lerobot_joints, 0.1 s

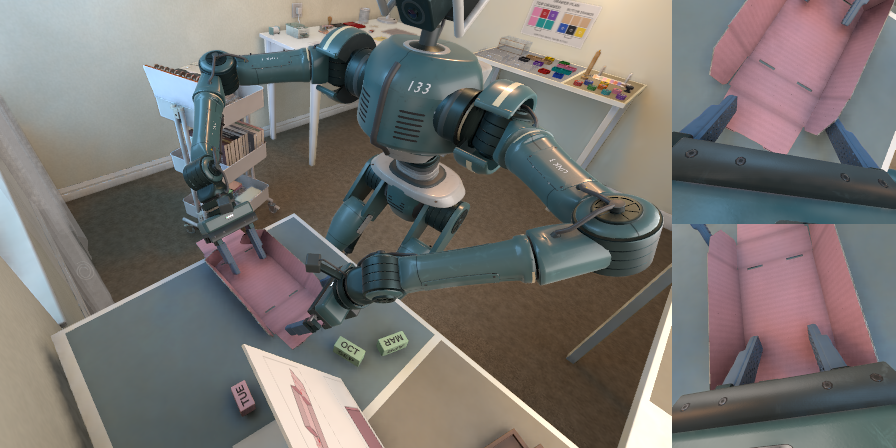R joints 86 34 -108 87 -55 41 -60, 491 -31 797, -2 66 -75, 100 3 0, 57. L joints 99 52 -123 106 -69 30 -35, 468 146 806, 18 -57 -80, -95 -32 1, 110. Torso joints 313. Base. Camera 736 426 1375, -56 -49 -67, -72 69 9
{"right_j1.pos": 85.6, "right_j2.pos": 33.5, "right_j3.pos": -108.3, "right_j4.pos": 86.9, "right_j5.pos": -55.0, "right_j6.pos": 40.7, "right_j7.pos": -60.1, "right_grip.pos": 52, "left_j1.pos": 98.9, "left_j2.pos": 52.2, "left_j3.pos": -123.4, "left_j4.pos": 105.8, "left_j5.pos": -68.7, "left_j6.pos": 30.4, "left_j7.pos": -35.3, "left_grip.pos": 100, "t1.pos": 312.7, "forward.pos": 0.0, "left.pos": 0.0, "turn_left.pos": 0.0}

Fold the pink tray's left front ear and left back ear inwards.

{"right_j1.pos": 85.0, "right_j2.pos": 32.8, "right_j3.pos": -109.1, "right_j4.pos": 86.0, "right_j5.pos": -55.5, "right_j6.pos": 40.7, "right_j7.pos": -59.9, "right_grip.pos": 52, "left_j1.pos": 95.0, "left_j2.pos": 48.6, "left_j3.pos": -118.5, "left_j4.pos": 96.8, "left_j5.pos": -62.9, "left_j6.pos": 34.2, "left_j7.pos": -42.0, "left_grip.pos": 100, "t1.pos": 312.0, "forward.pos": 0.0, "left.pos": 0.0, "turn_left.pos": 0.0}
